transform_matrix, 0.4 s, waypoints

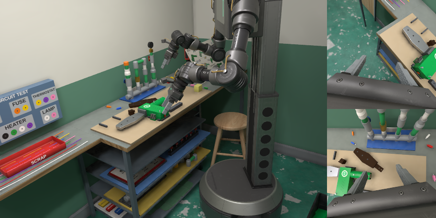R 448 -294 257, 46 -19 -87, -37 -93 0, 80. L 472 259 186, 57 1 -82, 0 -100 0, 84. Base. Camera 456 1617 797, 1 -91 -41, -100 2 -8
right matrix: 0.804 -0.373 0.464 0.448 -0.323 -0.928 -0.187 -0.294 0.500 0.001 -0.866 0.257; gripper: 0.080
left matrix: 0.820 0.003 0.572 0.472 0.000 -1.000 0.006 0.259 0.572 -0.005 -0.820 0.186; gripper: 0.084
base: 0.000 0.000 0.000

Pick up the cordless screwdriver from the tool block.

right matrix: 0.568 -0.719 0.400 0.410 -0.583 -0.695 -0.421 -0.400 0.580 0.006 -0.814 0.278
left matrix: 0.820 0.003 0.572 0.471 0.000 -1.000 0.006 0.259 0.572 -0.005 -0.820 0.186
